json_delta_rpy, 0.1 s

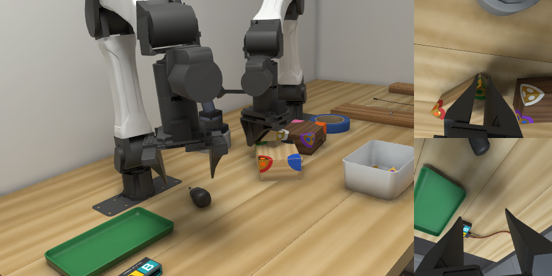R 268 -342 115, 8 -1 -100, 67 74 5, 75. L 144 -10 50, -1 1 -100, 6 100 1, 17. Camera 757 -789 407, -66 67 -33, 73 68 -7

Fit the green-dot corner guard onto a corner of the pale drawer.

{"left": {"position": {"x": 1.7, "y": -0.6, "z": 2.0}, "rotation": {"roll": -0.1, "pitch": -0.1, "yaw": -0.2}}}
